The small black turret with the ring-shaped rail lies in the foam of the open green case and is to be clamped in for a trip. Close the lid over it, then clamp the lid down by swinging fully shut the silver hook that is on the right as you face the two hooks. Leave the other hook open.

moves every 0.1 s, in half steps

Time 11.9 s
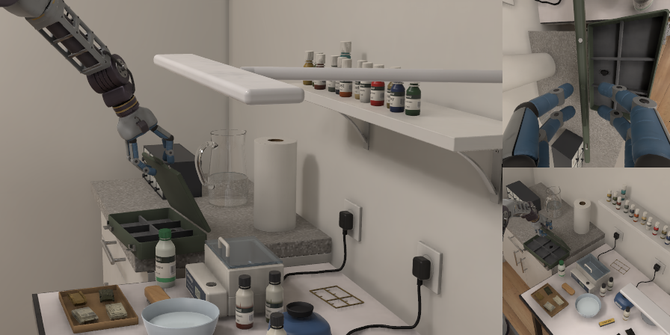C513 R443609731544588521420548463033t518475647i518524647m482524647r482475647e371499655

R435558467504500489500t500499500i500501500m500501500r500499500
R444564473504500491500t500496500i500504500m500504500r500496500
R453570479504500491500t500499500i500501500m500501500r500499500
R463570483503500493500t500496500i500504500m500504500r500495500
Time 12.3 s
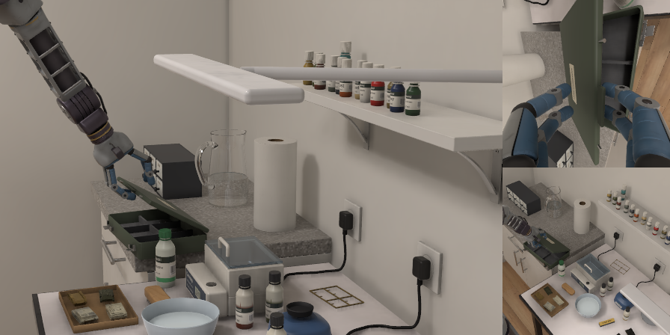C513 R431623725550584523424555464040t518472647i518528647m482528647r482473647e367499657

R468568486503502493500t500499500i500501500m500501500r500498500
R477562492503502494500t500496500i500504500m500504500r500495500
R483558495503500494500t500499500i500501500m500501500r500499500
R489548496t500496500i500504500m500504500r500496500
